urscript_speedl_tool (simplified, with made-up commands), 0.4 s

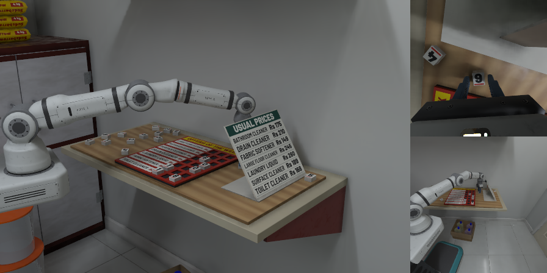R 138 601 1529, 1 100 0, -36 0 -93, 42. Base. Camera 1501, 0 31 95, 100 1 0

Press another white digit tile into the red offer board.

speedl(in_tool([0.001, -0.001, 0.016, 0.00, -0.01, 0.00]), a=5)
rq_move(214)
set_base([0.000, 0.000, 0.000])
